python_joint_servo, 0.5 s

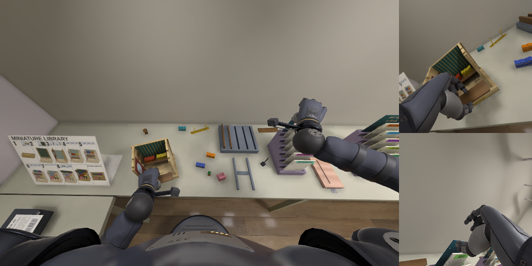R joints 40 76 -58 132 -13 -83 95, 527 -398 351, 61 -36 -71, 61 -36 71, 28, tips 15 17 124, 15 77 125, 7 43 75, -10 40 66, -21 39 59. L joints -28 23 -26 139 -28 -72 51, 326 185 116, 16 1 -99, -96 -25 -16, 14, tips 16 -29 124, 15 -71 125, 6 -45 63, -10 -43 56, -22 -41 51. Torso joints 799. Base. Head 0 52. Camera 125 0 723, 62 0 -79, 0 -100 0
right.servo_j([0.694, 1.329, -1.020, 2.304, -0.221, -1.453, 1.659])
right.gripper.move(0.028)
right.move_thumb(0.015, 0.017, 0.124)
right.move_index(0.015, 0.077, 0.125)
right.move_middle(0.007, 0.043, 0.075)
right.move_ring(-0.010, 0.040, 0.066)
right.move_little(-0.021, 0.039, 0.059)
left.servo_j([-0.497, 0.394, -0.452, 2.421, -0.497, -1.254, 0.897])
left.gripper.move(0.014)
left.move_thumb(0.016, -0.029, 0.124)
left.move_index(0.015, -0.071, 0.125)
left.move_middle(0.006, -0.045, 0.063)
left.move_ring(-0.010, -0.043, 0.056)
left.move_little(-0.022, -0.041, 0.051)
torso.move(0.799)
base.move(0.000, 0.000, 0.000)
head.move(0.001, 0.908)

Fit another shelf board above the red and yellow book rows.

right.servo_j([0.694, 1.327, -1.020, 2.303, -0.221, -1.453, 1.657])
right.move_middle(0.007, 0.044, 0.074)
left.servo_j([-0.540, 0.422, -0.434, 2.390, -0.588, -1.091, 0.981])
left.gripper.move(0.000)
left.move_thumb(0.016, -0.038, 0.122)
left.move_index(0.016, -0.060, 0.123)
left.move_middle(0.006, -0.044, 0.063)
left.move_little(-0.021, -0.041, 0.051)
